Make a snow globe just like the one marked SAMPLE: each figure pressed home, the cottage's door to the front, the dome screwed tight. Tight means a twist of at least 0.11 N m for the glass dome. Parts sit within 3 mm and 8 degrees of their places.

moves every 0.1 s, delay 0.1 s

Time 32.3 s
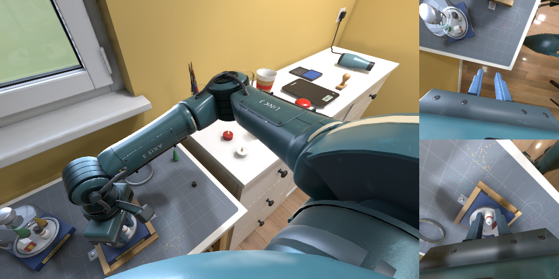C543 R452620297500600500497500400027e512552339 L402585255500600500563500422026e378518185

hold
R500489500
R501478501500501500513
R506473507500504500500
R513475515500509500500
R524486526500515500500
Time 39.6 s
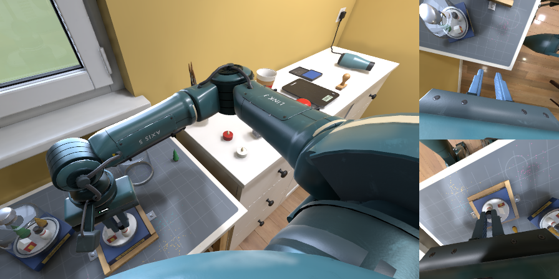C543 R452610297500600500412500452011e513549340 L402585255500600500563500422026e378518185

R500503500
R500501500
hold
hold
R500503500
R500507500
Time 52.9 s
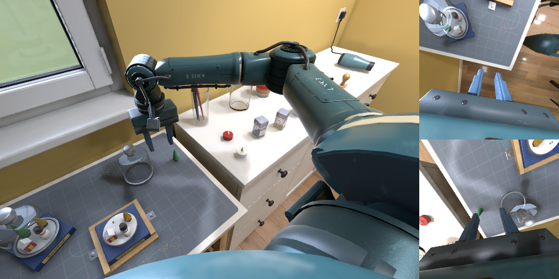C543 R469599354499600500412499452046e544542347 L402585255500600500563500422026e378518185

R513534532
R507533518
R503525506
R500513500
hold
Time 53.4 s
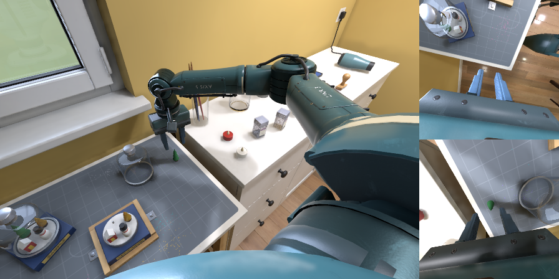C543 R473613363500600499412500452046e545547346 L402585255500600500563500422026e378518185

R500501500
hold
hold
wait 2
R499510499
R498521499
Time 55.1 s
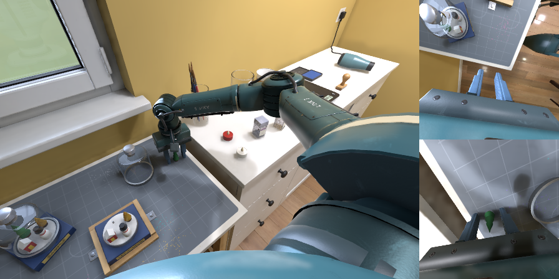C543 R472629363500600500412500453045e542555345 L402585255500600500563500422026e378518185

R500500500500500500460
R500500500500500500464
hold
hold
hold
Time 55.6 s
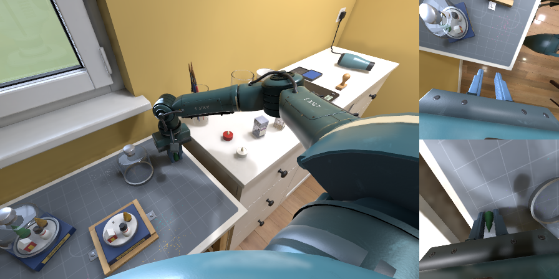C543 R472629363500600500412500453020e542555345 L402585255500600500563500422026e378518185

hold
R500487500
R500471500
R499455500e505477504
R498446498
R494444489500497500500
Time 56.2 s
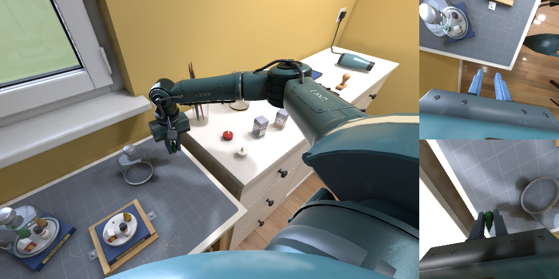C543 R472612362500600500412500453020e544547346 L402585255500600500563500422026e378518185

R487450477500494500500
R480467462500491500500
R474484451499488500500
R472496447500487499500
R470500445500486500500
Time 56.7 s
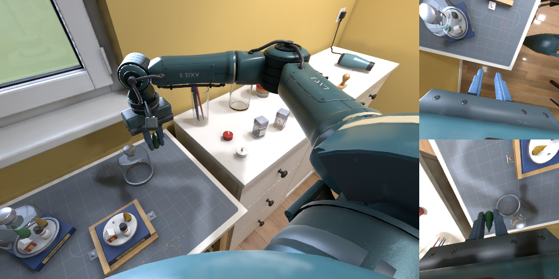C543 R461596341500600500422500437020e535541346 L402585255500600500563500422026e378518185

R471502445499486500500
R471503445499486501500
R471505445500487501500
R472508446500487500500
R477521455499489500500
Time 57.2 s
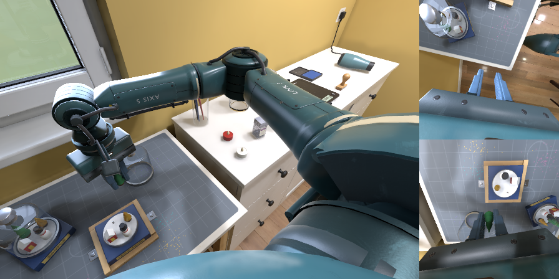C543 R447598315500600501439501421020e518542343 L402585255500600500563500422026e378518185

R483535467499492501500
R491535482500495501500
R497526493
R499514499
hold
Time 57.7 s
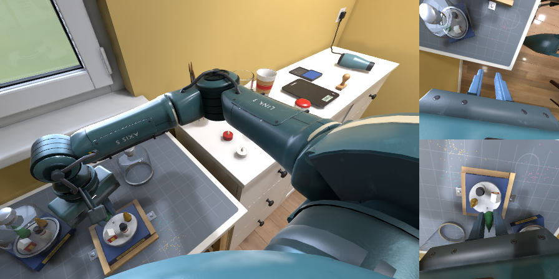C543 R440613303500600500448500415020e506551336 L402585255500600500563500422026e378518185

hold
hold
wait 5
R502506501
R504511502
R504511501
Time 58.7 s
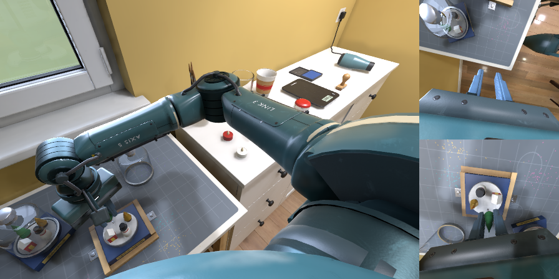C543 R441616303500600500447500415020e507552337 L402585255500600500563500422026e378518185

R501508500
R500507500
R500506500
R500504500
hold
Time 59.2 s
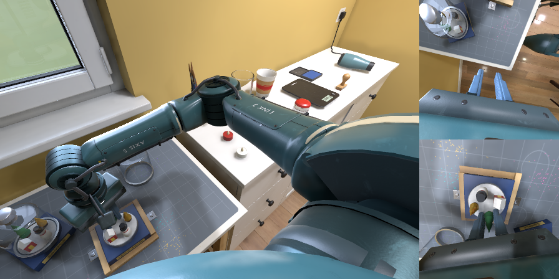C543 R441619303500600500447500415020e507554336 L402585255500600500563500422026e378518185

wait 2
R500503500
R500506500
R500509500
R500511500
R500511500
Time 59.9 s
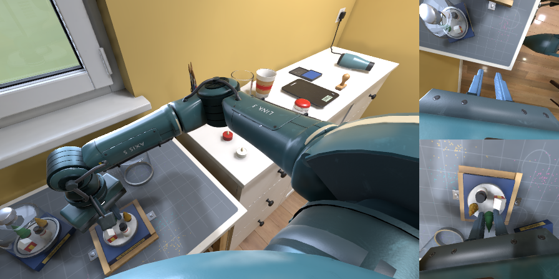C543 R441620304500600501447500415020e507554336 L401585255500600500563500422026e377518185

hold
R501507500
R501503500
R500500500
R500498500
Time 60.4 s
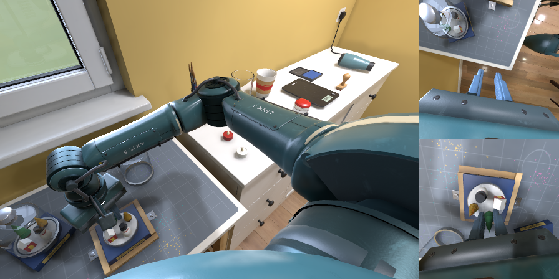C543 R441620303500600501447500415020e507554336 L402585255500600500563500422026e378518185

R500497500
hold
hold
hold
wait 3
R500501500
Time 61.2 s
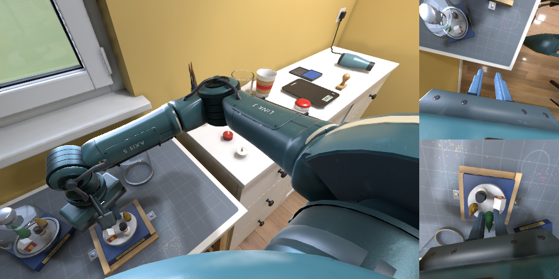C543 R441619303500600500447500415020e507553336 L402585255500600500563500422026e378518185

R500503500500500500510
hold
hold
hold
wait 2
R500490500
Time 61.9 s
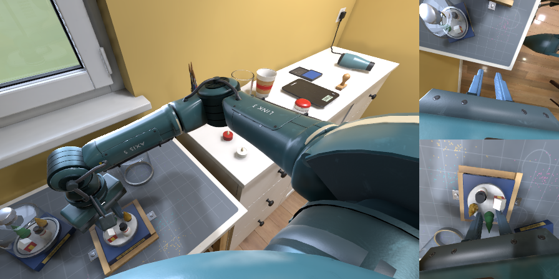C543 R441620303500600500447500415030e507554336 L402585255500600500563500422026e378518185

R500478502499500500535
R501465510500501500500
R502458518500502499500
R502460530500503499500
R502467540500505500500
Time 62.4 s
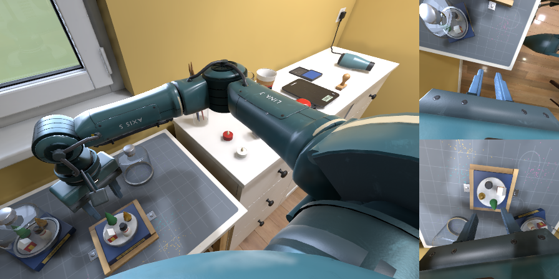C543 R442602311500600500445500416060e511544340 L402585255500600500563500422026e378518185

R503475547500505500500
R503480550500505499500
R503482552500506499500
R503483550500506500500
R504488544500505500500
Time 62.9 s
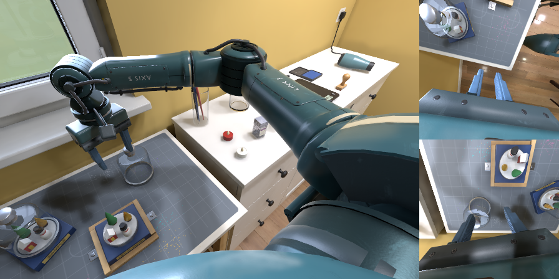C543 R443591335500600500437500422065e517539342 L402585255500600500563500422026e378518185

R503493535501504500500
R501503521
R500510510
R500509503500501500500
R500504500
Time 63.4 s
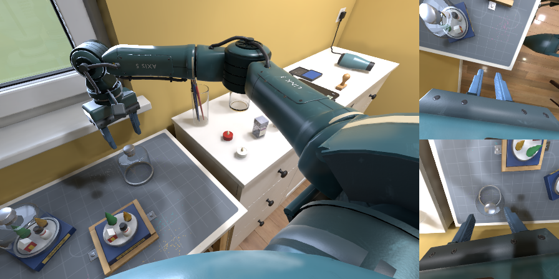C543 R444591348500600500433500425065e519539343 L402585255500600500563500422026e378518185

hold
R500500500
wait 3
R499507499
R498515499
R498520499
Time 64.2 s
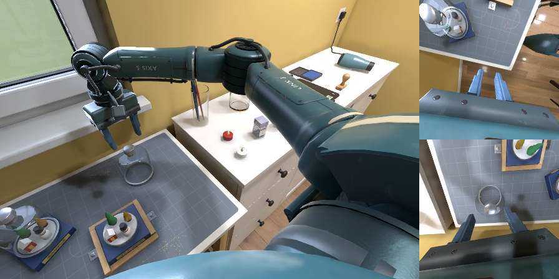C543 R444593348500600500433500426065e518540343 L402585255500600500563500422026e378518185

R499521499
R500517500
R500512500
hold
hold
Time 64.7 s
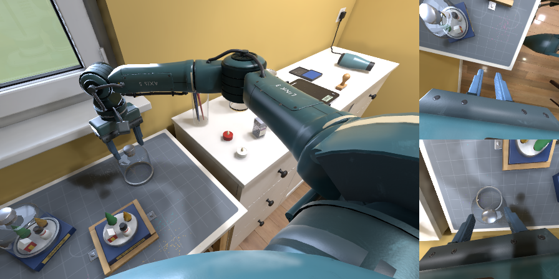C543 R444602348500600500433500426065e518544342 L402585255500600500563500422026e378518185

R500500500
hold
R500500500500500500460
R500500500500500500460
R500500500500500500460
R500500500500500500460
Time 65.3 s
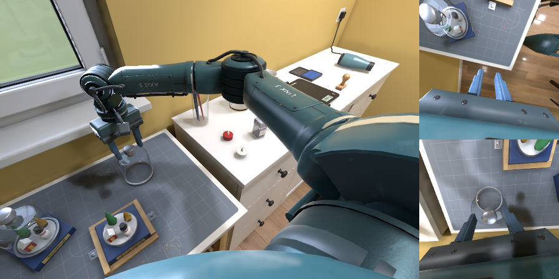C543 R444602348500600500433500426049e518544342 L402585255500600500563500422026e378518185

R500500500500500500460
R500500500500500500465
hold
hold
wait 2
R500489499500499500500
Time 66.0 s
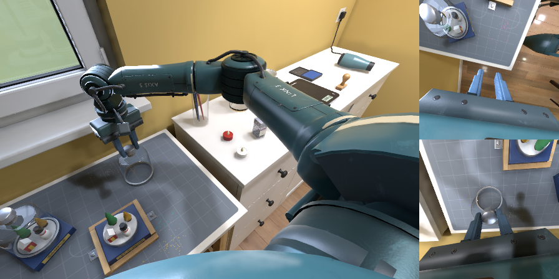C543 R444602348500600500433500426032e518544342 L402585255500600500563500422026e378518185

R500478496500498500500
R500466486500494500500
R501461474500489500500
R502464462500484500500
R502471454500481500500
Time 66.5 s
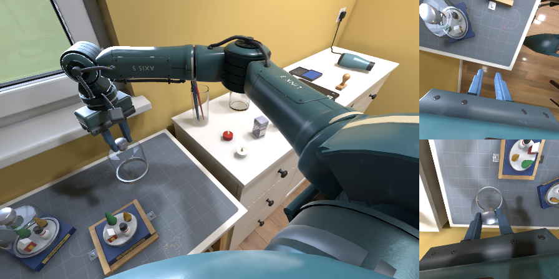C543 R444587339500600500443500418032e518538343 L402585255500600500563500422026e378518185

R502475450500479500500e494484497
R502476450500479500500
R502476450499479500500
R502477450499479500500
R502482457500482500500
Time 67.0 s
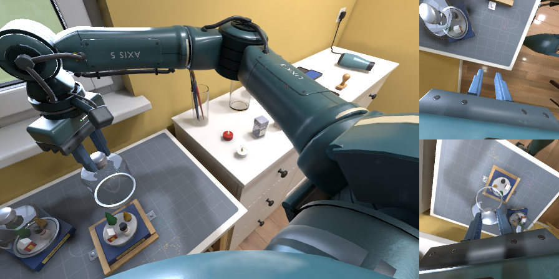C543 R445573310500600500483500402032e513529340 L402585255500600500563500422026e378518185

R501489467500486500500
R501500480499492500500
R500509490499496500500
R500509497
hold
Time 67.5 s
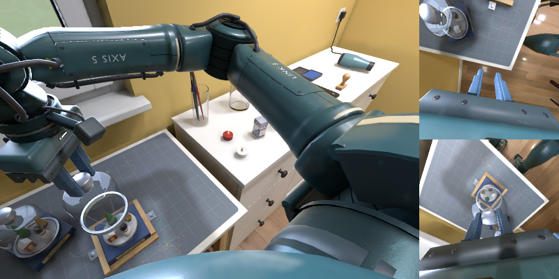C543 R446573300500600500497500400032e509529338 L402585255500600500563500422026e378518184

hold
hold
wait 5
R502512501
R503525501
R502536501
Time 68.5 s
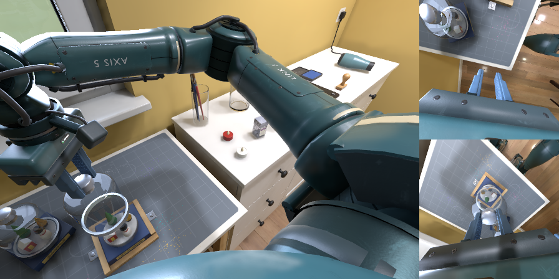C543 R446577300500600500497500400032e510532339 L402585255500600500563500422026e378518185

R501538500
R500530499
R500518499
R500511500
R500509500
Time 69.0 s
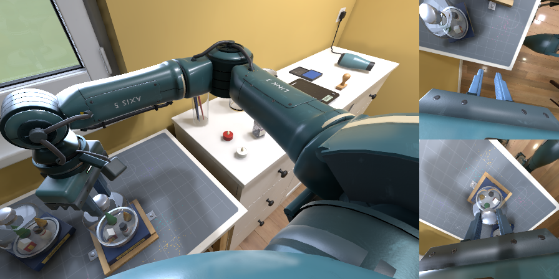C543 R446592300500600500497500400032e510539339 L402585255500600500563500422026e378518185

hold
R500501500
hold
hold
R500501500500513500506
R500501500500527500500
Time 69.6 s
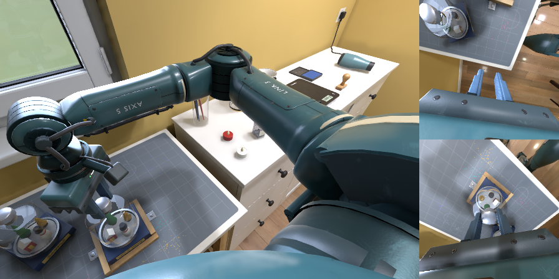C543 R446594300500600500495500400032e510540339 L402585255500600500563500422026e378518185

R500501500500541500500
R500501500500551500500
R500501501499555500500
R500501501499555500500e500498500
R501501501500556500500
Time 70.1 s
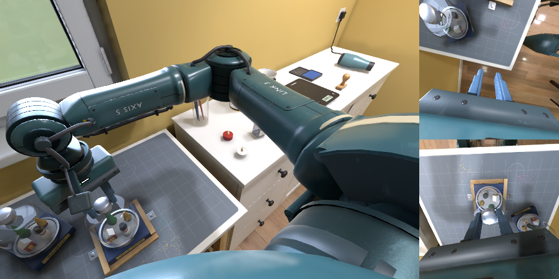C543 R446594300500600500421500439032e510540339 L402585255500600500563500422026e378518185

R501501500500556500500
R501501501500556500500
R501501501500555500500
R501502501500556500500
R500502500500556500500
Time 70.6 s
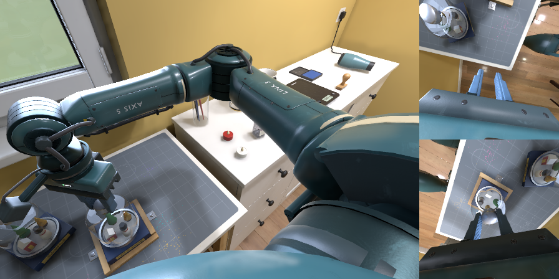C543 R446594300500600500407500538032e510540339 L402584255500600500563500422026e378518185

R501502500500556500500
R501502500500555500500
R501502500500555500500
R501502500500556500500e500499500
R501502500500556500500
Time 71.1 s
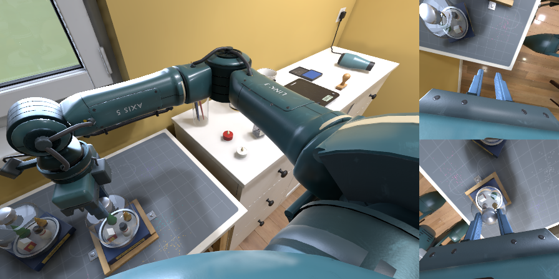C543 R446594300500600500487500599032e510541339 L402584255500600500563500422026e378518185

R501502500500556500500
R501502500499556500500
R501502500499556500500
R501502500500555500500
R501502500499556500500
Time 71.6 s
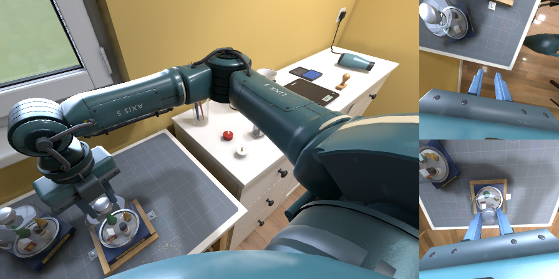C543 R446595300500600500580500560032e510542339 L402585255500600500563500422026e378518185

R501502500499556500500
R501502500499554500500e500498500
R501502500500545500500
R501502500500534500512
R501502500500518500500
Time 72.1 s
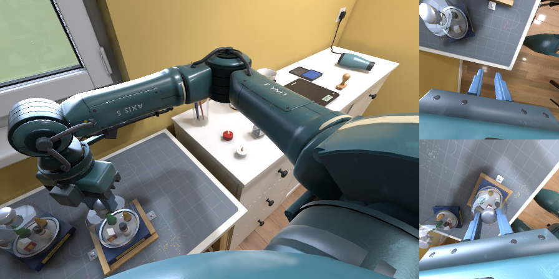C543 R446595300500600500597500477032e510541339 L402584255500600500563500422026e378518185

R500501500500506501500
hold
R500500500500498500500
R500500500500487500500
R500500500500474500500
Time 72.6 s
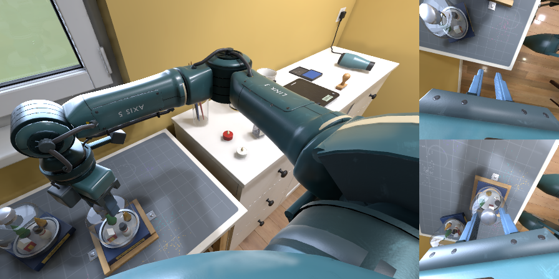C543 R447595300500600500593500464044e510542339 L402584255500600500563500422026e378518185

R500499500500460500500
R500499500500450500500
R499500500501446500500
R500500500501445500500
R500500500500445500500
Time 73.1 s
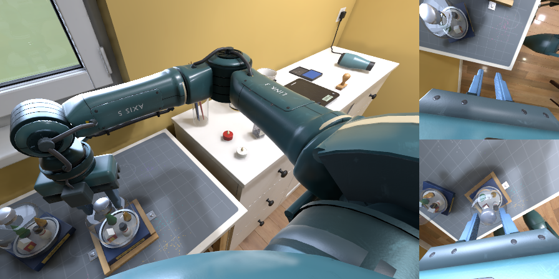C543 R446595300500600500593500536044e510541339 L402584255500600500563500422026e378518185

R500500500500445500500
R500500500500445500500
R500500500500444500500
R500500500500445500500
R500500500500445500500
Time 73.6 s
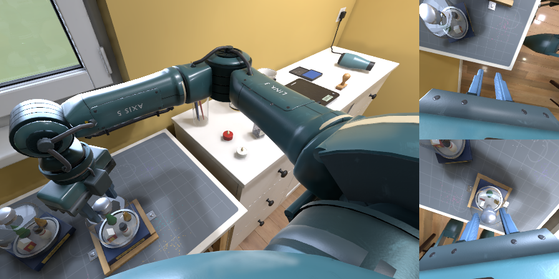C543 R447595300500600500506500600044e510541339 L402584255500600500563500422026e378518185

R500500500500445500500
R500500500500445501500
R500500500500445501500
R500499500501445500500
R500499500501445500500
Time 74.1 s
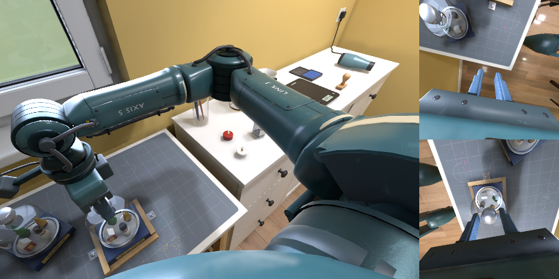C543 R446595300500600500417500556044e510540339 L402584255500600500563500422026e378518185

R500500500500445500500
R500501500500444500500
R500500500501445500500
R500500500501445500500
R500500500500445500500
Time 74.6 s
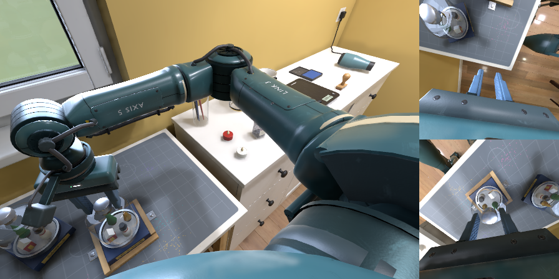C543 R446595300500600500406500467044e510540339 L402584255500600500563500422026e378518185

R500500500500445499500
R500500500501447500500
R500500500501455500500
R500500500500467500497
R500500500500482500497
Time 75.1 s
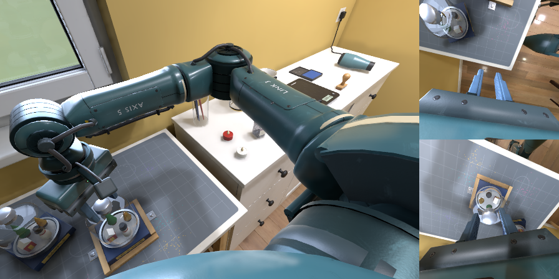C543 R446595300500600500480500402043e510540339 L402584255500600500563500422026e378518185

R500500500500494500497
hold
R500500500500500500497
hold
R500500500500500500497
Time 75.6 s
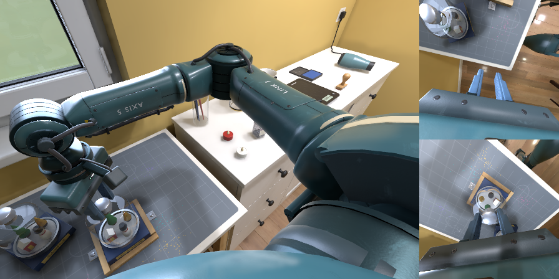C543 R446595300500600500490500400035e510540339 L402584255500600500563500422026e378518185

hold
R500500500500500500497
hold
R500500500500500500497
R500500500500500500497
R500500500500500500497
R500500500500500500497
R500500500500500500497
R500500500500503500497
R500500500500513500497
R500500500500525500497
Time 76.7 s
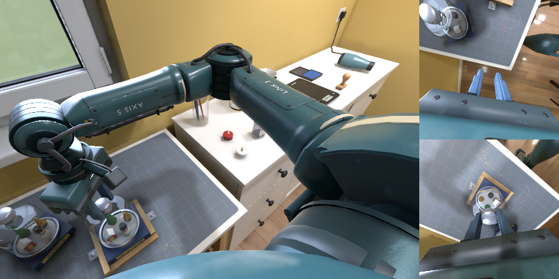C543 R446595300500600500486500401033e510540339 L402584255500600500563500422026e378518185

R500500501500539500497
R500500501500550500497
R500500501499555500497
R500501501499555500497
R500501500500555500500
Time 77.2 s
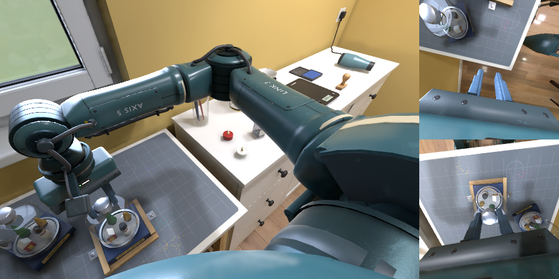C543 R446595300500600500417500444033e510541339 L402584255500600500563500422026e378518185

R500501500500555500500
R501501501499555500500e502498501
R501501501499555500500
R501501501500555500500
R500501500500555500500
